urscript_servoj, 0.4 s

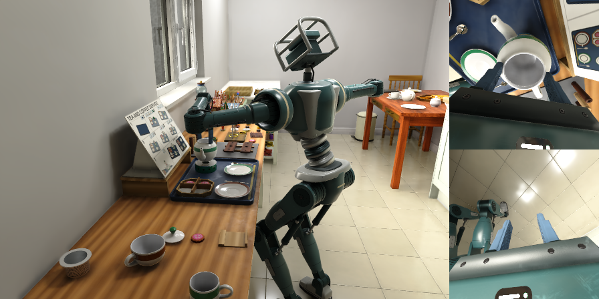R joints 80 110 -89 135 -93 82 -161, 239 -421 872, 0 0 -100, 9 -100 0, 49. L joints 78 63 -73 112 -93 98 -41, 420 286 914, 1 0 -100, 100 0 1, 80. Torso joints 334. Base. Camera -854 1266 1411, 71 -62 -33, -66 -75 -2
servoj([1.3890, 1.9261, -1.5479, 2.3514, -1.6278, 1.4257, -2.8021]) # right
rq_move(141) # right
servoj([1.3590, 1.0946, -1.2729, 1.9617, -1.6255, 1.7017, -0.7214]) # left
rq_move(70) # left
set_torso([0.334])
set_base([0.000, 0.000, 0.0000])

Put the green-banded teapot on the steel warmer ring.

servoj([1.3888, 1.9273, -1.5485, 2.3516, -1.6281, 1.4246, -2.8029]) # right
servoj([1.3233, 1.0963, -1.2897, 1.9676, -1.6650, 1.6650, -0.7114]) # left
rq_move(96) # left
